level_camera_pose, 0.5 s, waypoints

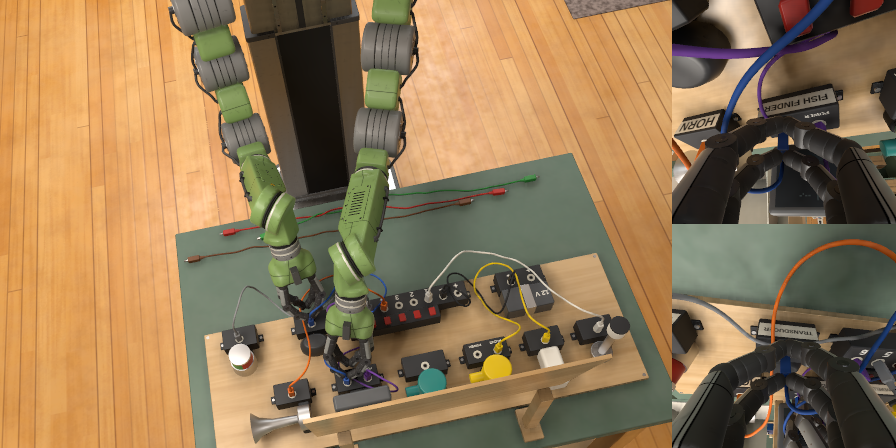R -173 1418 601, 16 88 -44, 94 1 35, 0, tips 18 -2 146, 18 6 148, -18 9 147, -18 -6 147. L -85 1420 474, -8 84 -53, 99 0 -15, 0, tips 18 4 145, 18 -5 145, -18 -8 146, -18 7 146. Base. Camera 1496, -7 87 49, 100 8 0
R457854400516588456594501535000t500500500i500500500m500500500r500500500 L479855368492584447599500485000t500500500i500500500m500500500r500500500 B500500500

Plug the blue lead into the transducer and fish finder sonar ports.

R457855400515589458594500535000t500533475i500452457m500452460r500546460 L479856368492585448599500485001t500470478i500543464m500546462r500456463
